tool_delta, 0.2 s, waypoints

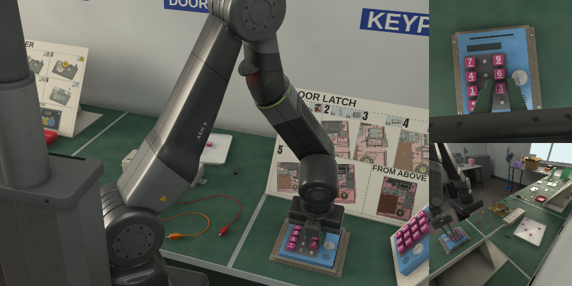R 238 734 898, 13 92 36, 93 0 -36, 22. Base. Camera 1562, 0 48 88, 100 -1 0

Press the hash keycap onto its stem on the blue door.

R517487486498498496500 B500500500
